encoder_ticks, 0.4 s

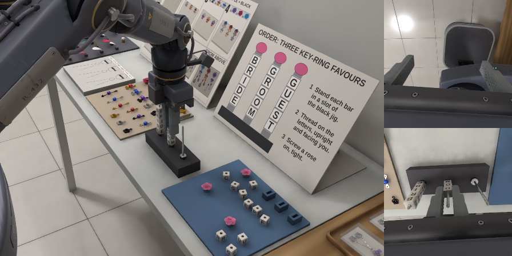R joints -29 68 4 64 -24 61 37, 529 89 79, 0 0 -100, 14 -99 0, 13. L joints -15 -10 -2 132 -22 64 24, 262 217 230, 0 0 -100, 0 -100 0, 110. Torso joints 530. Base. Camera 230 -654 615, 35 75 -56, 91 -42 0
1722,2816,2096,2781,1775,2741,2463,13,1875,1932,2023,3552,1796,2782,2320,110,530,0,0,2048

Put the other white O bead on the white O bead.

1721,2817,2095,2783,1774,2739,2464,28,1875,1933,2023,3552,1796,2782,2319,110,530,0,0,2048
